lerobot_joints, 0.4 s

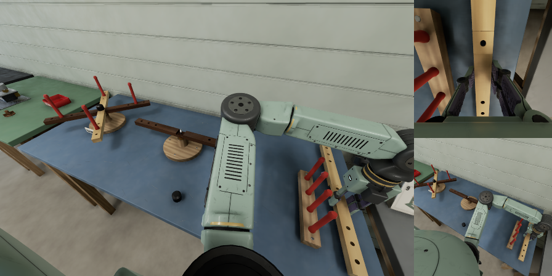R joints -20 105 87 110 75 87 -92, 597 -278 30, 0 0 -100, 2 -100 0, 31. Torso joints 587. Base. Head 23 42. Camera 233 32 503, 68 29 -67, 39 -92 0
{"j1.pos": -19.6, "j2.pos": 105.4, "j3.pos": 87.0, "j4.pos": 110.0, "j5.pos": 74.7, "j6.pos": 87.4, "j7.pos": -91.6, "grip.pos": 26, "t1.pos": 586.6, "forward.pos": 0.0, "left.pos": 0.0, "turn_left.pos": 0.0, "pan.pos": 22.9, "tilt.pos": 42.1}

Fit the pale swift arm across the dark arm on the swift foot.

{"j1.pos": -20.2, "j2.pos": 111.2, "j3.pos": 79.0, "j4.pos": 105.2, "j5.pos": 66.9, "j6.pos": 94.3, "j7.pos": -89.2, "grip.pos": 17, "t1.pos": 587.2, "forward.pos": 0.0, "left.pos": 0.0, "turn_left.pos": 0.0, "pan.pos": 22.9, "tilt.pos": 42.1}
